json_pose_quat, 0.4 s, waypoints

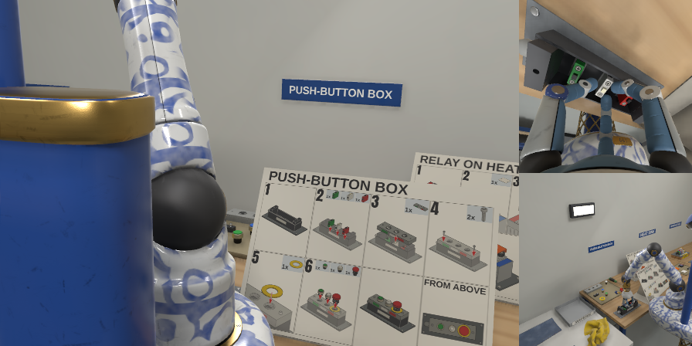R 378 147 45, -5 -9 -99, -15 -98 10, 21, tips 0 -22 146, 13 11 144, -14 10 145. Base. Camera -471 -244 468, 94 25 -23, 26 -96 3
{"arm": {"position": [0.378, 0.147, 0.045], "rotation": [0.046, 0.996, -0.075, -0.023], "gripper": 0.021, "thumb": [0.000, -0.022, 0.146], "index": [0.013, 0.011, 0.144], "middle": [-0.014, 0.010, 0.145]}, "base": [0.000, 0.000, 0.000]}

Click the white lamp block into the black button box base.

{"arm": {"position": [0.379, 0.147, 0.055], "rotation": [0.041, 0.996, -0.075, -0.020], "gripper": 0.040, "thumb": [0.000, -0.022, 0.147], "index": [0.030, 0.014, 0.148], "middle": [-0.025, 0.013, 0.148]}}
